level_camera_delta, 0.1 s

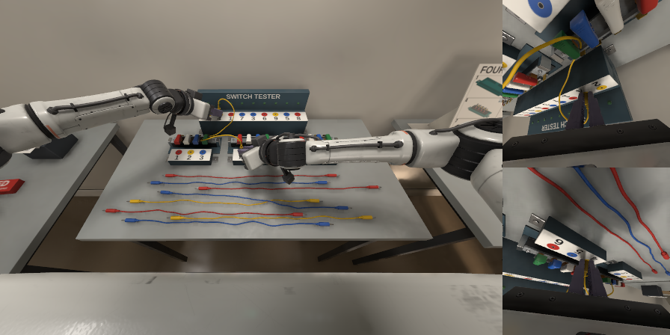R -28 447 396, -45 66 61, -81 -1 -59, 10. L -130 397 549, 38 65 66, -87 0 50, 10. Base. Head 0 54. Camera 494, 0 81 59, 100 0 0

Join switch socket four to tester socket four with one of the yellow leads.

R502513498497500499510 L498519497496500502510 B500500500 E499500
